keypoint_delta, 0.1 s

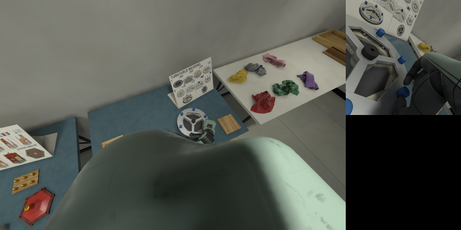R 265 849 325, 21 97 11, 35 -18 92, 18, tips 22 30 128, 24 81 131, 8 53 83, -13 50 73. Base. Camera 1678, 0 89 46, 100 0 0

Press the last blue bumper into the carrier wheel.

R508496503482503488485506497t501496502i500500500m500499506r500499506 B500500500
